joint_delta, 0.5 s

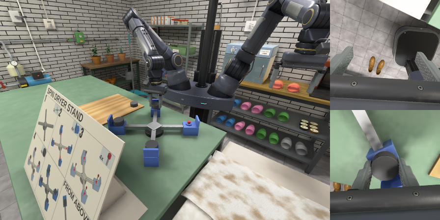R joints 27 34 43 120 -57 54 51, 387 -169 884, 2 1 -100, 6 -100 0, 44. L joints 0 1 -16 99 -20 75 -13, 361 384 1067, 0 0 -100, 0 -100 0, 110. Torso joints 503. Base. Camera 1032 157 1250, -81 -34 -48, -39 92 2

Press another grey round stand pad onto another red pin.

R503534489496471495514490 L499502500497500502501500 T499 B500500500
